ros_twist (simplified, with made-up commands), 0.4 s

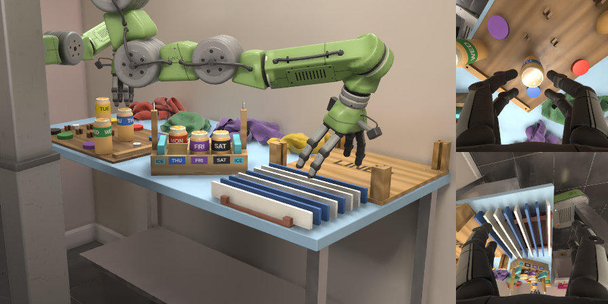R 289 -608 156, 11 33 -94, -95 31 0, 126, tips 18 -74 147, 18 74 147, -18 74 147, -18 -74 147. L 574 296 150, 0 0 -100, 83 55 0, 47, tips 18 31 147, 18 -31 146, -18 -32 147, -18 31 146. Base. Camera -864 -1131 532, 79 55 -27, 57 -82 0

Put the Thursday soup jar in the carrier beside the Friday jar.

right_twist: {linear: {x: 0.000, y: 0.000, z: 0.000}, angular: {x: 0.00, y: 0.00, z: 0.00}}
right_gripper: {position: 0.126}
right_thumb: {thumb_x: 0.000, thumb_y: 0.000, thumb_z: 0.000}
right_index: {index_x: 0.000, index_y: 0.000, index_z: 0.000}
right_middle: {middle_x: 0.000, middle_y: 0.000, middle_z: 0.000}
right_ring: {ring_x: 0.000, ring_y: 0.000, ring_z: 0.000}
left_twist: {linear: {x: 0.001, y: -0.001, z: -0.026}, angular: {x: 0.00, y: 0.00, z: 0.00}}
left_gripper: {position: 0.047}
left_thumb: {thumb_x: 0.000, thumb_y: 0.000, thumb_z: 0.000}
left_index: {index_x: 0.000, index_y: 0.000, index_z: 0.000}
left_middle: {middle_x: 0.000, middle_y: 0.000, middle_z: 0.000}
left_ring: {ring_x: 0.000, ring_y: 0.000, ring_z: 0.000}
cmd_vel: {linear: {x: 0.000, y: 0.000}, angular: {z: 0.000}}
